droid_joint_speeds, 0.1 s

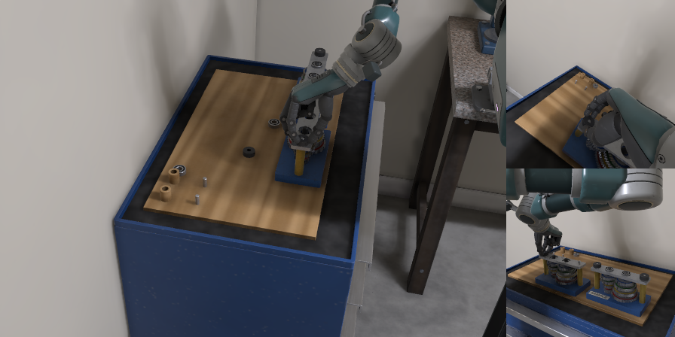R joints 87 54 -111 139 25 -61 100, 419 -45 124, 5 25 -97, 98 16 9, 17, tips 13 31 124, 24 61 125, 6 65 125, -10 40 60, -21 40 54. Torso joints 862. Base. Camera 334 949 831, 14 -77 -62, -98 -21 3

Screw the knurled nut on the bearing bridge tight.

[-0.30, -0.64, 0.31, 0.02, 0.11, -1.62, 1.25, 1.00, 0.005, 0.038, -0.027, -0.003, -0.018, -0.011, -0.003, -0.024, -0.013, 0.000, 0.000, 0.000, -0.004, 0.009, -0.013, -0.007, 0.000, 0.000, 0.00]
